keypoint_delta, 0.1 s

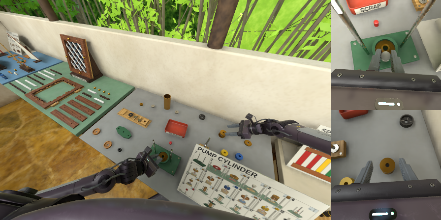R 413 626 389, -59 71 37, 53 0 85, 58. L -41 626 212, 51 71 49, 69 1 -73, 21. Base. Camera 711, 0 74 67, 100 0 0

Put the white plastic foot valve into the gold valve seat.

R508506504497499491488499496 L499500500494500507507500494 B500500500
